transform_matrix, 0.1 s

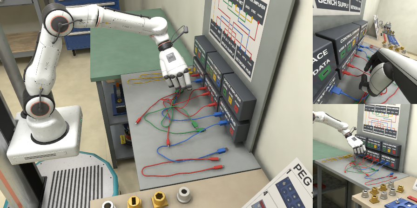R 707 6 86, 36 -4 -93, 0 -100 4, 3, tips 25 49 154, 26 84 156, 9 62 104, -14 57 93, -30 55 84. Base. Camera 428 -953 775, 11 78 -62, 99 -16 -3
matrix: 0.933 -0.005 0.359 0.707 0.011 -0.999 -0.041 0.006 0.359 0.043 -0.933 0.086; gripper: 0.003; thumb: 0.025 0.049 0.154; index: 0.026 0.084 0.156; middle: 0.009 0.062 0.104; ring: -0.014 0.057 0.093; little: -0.030 0.055 0.084
base: 0.000 0.000 0.000

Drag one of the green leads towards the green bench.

matrix: 0.928 -0.112 0.356 0.685 -0.092 -0.993 -0.074 -0.015 0.362 0.036 -0.932 0.090; gripper: 0.004; thumb: 0.024 0.048 0.155; index: 0.025 0.085 0.157; middle: 0.009 0.062 0.106; ring: -0.014 0.057 0.094; little: -0.029 0.055 0.085
